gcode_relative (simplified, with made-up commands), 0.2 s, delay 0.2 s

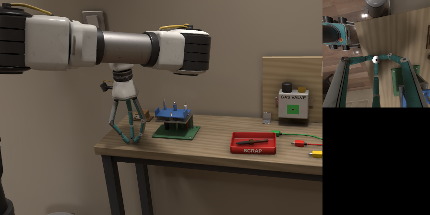R 494 -66 16, 0 0 -100, 89 -45 0, 20, tips 0 -16 199, 15 8 199, -13 8 199. Base. Camera -429 -867 597, 75 55 -37, 55 -83 -10

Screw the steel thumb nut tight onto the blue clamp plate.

G91 G1 X-0.1 Y0.0 Z33.6 A0.0 B0.0 C7.9 S4.6
M100 (thumb) 0.0 -4.7 2.1
M100 (index) 5.1 3.1 2.4
M100 (middle) -4.9 2.7 2.4
